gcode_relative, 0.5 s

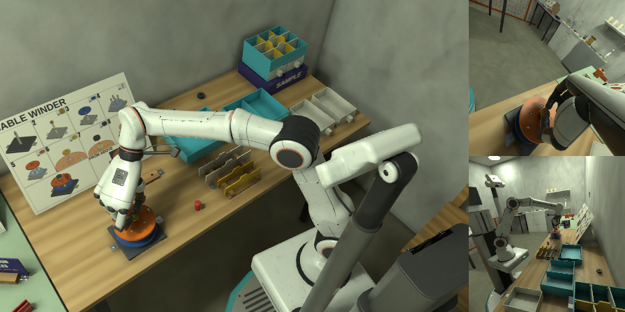R 384 480 875, -1 -2 -100, -66 75 -1, 9, tips 25 44 154, 26 85 157, 9 64 91, -14 60 81, -31 58 74. Base. Camera -264 582 1913, 54 -35 -77, -47 -88 7

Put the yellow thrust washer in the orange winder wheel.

G91 G1 X0.7 Y0.0 Z-6.7 A0.0 B0.0 C0.0 S0.0
